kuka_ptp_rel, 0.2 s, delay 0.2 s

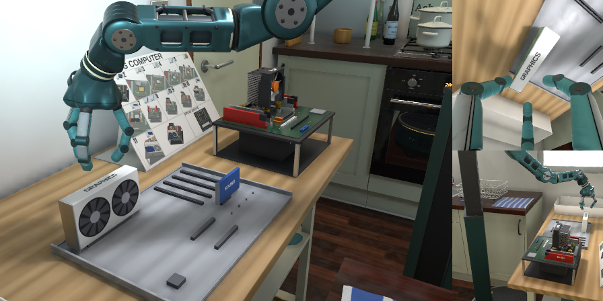R joints -10 43 50 -24 -58 -129, 671 88 180, 8 13 -99, -85 52 0, 60, tips 0 -38 152, 33 19 152, -33 19 153. Torso joints 824. Base. Camera 434 757 488, -1 -91 -41, -100 1 0

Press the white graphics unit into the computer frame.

PTP_REL {A1 0.03, A2 -0.12, A3 0.87, A4 0.21, A5 -0.66, A6 -0.38}
GRIP(60.2)
SET_torso({t1 -11.9})
